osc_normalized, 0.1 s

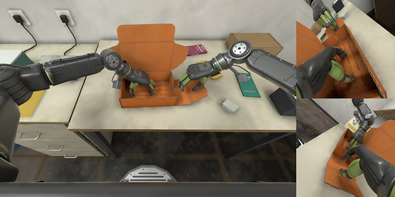R 464 -179 65, -1 20 -98, -4 98 20, 40, tips 15 20 124, 24 75 125, 7 75 125, -10 40 66, -22 39 59. L 476 27 16, 0 0 -100, -13 99 0, 71, tips 16 -2 124, 24 -90 125, 7 -86 124, -10 -41 63, -21 -40 57. Base. Head 0 55. Camera 91 -1 518, 57 0 -82, 0 -100 0

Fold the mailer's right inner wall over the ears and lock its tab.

[0.014, -0.079, 0.079, -0.003, -0.001, -0.023, 0.08, 0.000, 0.000, 0.000, 0.000, 0.000, 0.000, 0.000, 0.000, 0.000, 0.000, 0.000, 0.000, 0.000, 0.000, 0.000, 0.000, 0.000, 0.000, 0.000, 0.000, 0.000, -0.41, 0.000, 0.000, 0.000, 0.000, 0.000, 0.000, 0.000, 0.000, 0.000, 0.000, 0.000, 0.000, 0.000, 0.000, 0.000, 0.000, 0.000, 0.000, 0.000, 0.000]
